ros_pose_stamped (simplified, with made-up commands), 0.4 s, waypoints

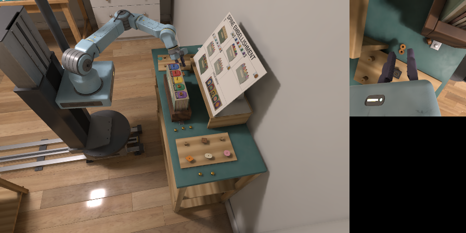R 603 49 866, 34 -47 -82, -81 -59 0, 26. Base. Camera 459 -832 1670, 8 55 -83, 99 -9 4
pose: {position: {x: 0.6027, y: 0.0491, z: 0.8655}, orientation: {x: 0.849, y: -0.432, z: 0.270, w: 0.139}}
gripper: {position: 0.0262}
base: {forward: 0.0000, left: 0.0000, turn_left: 0.000}

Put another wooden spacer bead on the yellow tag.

pose: {position: {x: 0.6090, y: 0.0525, z: 0.8455}, orientation: {x: 0.849, y: -0.432, z: 0.270, w: 0.139}}
base: {forward: 0.0001, left: 0.0000, turn_left: 0.000}
